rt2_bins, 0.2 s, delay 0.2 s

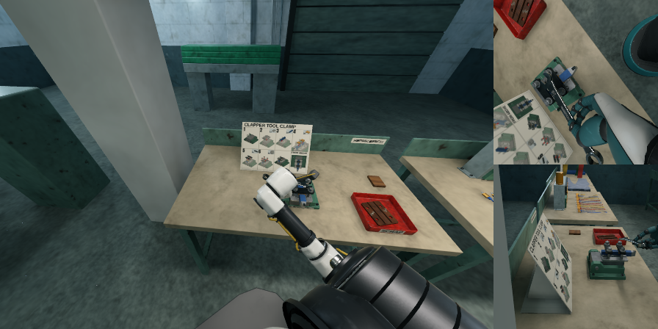R 403 -441 1060, 81 -51 -30, -39 -8 -92, 0, tips 24 50 118, 28 69 125, 8 58 121, -10 40 67, -22 39 59. Base. Camera 62 -50 1568, 65 -41 -65, -53 -85 0

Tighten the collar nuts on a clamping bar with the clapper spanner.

0 127 127 124 128 128 128 255 128 128 128 128 128 128 128 128 128 128 128 128 128 128 128 128 128 128
